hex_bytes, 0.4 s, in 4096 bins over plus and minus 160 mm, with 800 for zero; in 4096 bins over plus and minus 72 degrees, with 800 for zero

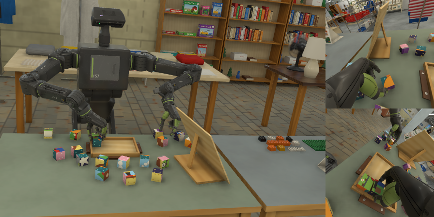R -233 694 1495, -1 100 1, 97 1 23, 22, tips 14 20 124, 15 72 125, 6 44 68, -10 41 61, -21 40 55. L 91 670 1602, -26 92 -31, -77 -1 64, 34, tips 15 -13 125, 15 -80 126, 6 -44 74, -10 -40 66, -21 -39 59. Base. Camera 742, 4 33 94, 99 -11 0

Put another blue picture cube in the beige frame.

8227E0812800800800BF18007AD80A7FB85C80B800800800800800800800800800800800800800800800A61800800800800800800800800800800800800800800800800800800
